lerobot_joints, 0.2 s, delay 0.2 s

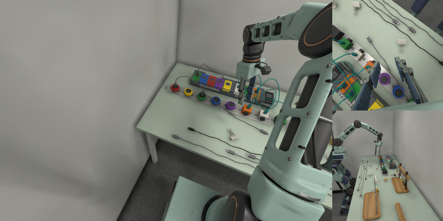R joints 5 46 19 79 -28 76 -32, 553 -9 181, -22 -28 -93, -81 59 1, 44. Torso joints 359. Base. Camera -13 162 725, 53 22 -82, 38 -92 0
{"j1.pos": 4.9, "j2.pos": 45.8, "j3.pos": 18.9, "j4.pos": 78.9, "j5.pos": -28.3, "j6.pos": 75.5, "j7.pos": -31.8, "grip.pos": 32, "t1.pos": 358.8, "forward.pos": 0.0, "left.pos": 0.0, "turn_left.pos": 0.0}

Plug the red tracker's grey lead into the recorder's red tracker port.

{"j1.pos": 3.5, "j2.pos": 48.6, "j3.pos": 13.9, "j4.pos": 82.5, "j5.pos": -39.9, "j6.pos": 74.8, "j7.pos": -39.0, "grip.pos": 34, "t1.pos": 358.8, "forward.pos": 0.0, "left.pos": -0.1, "turn_left.pos": 0.0}
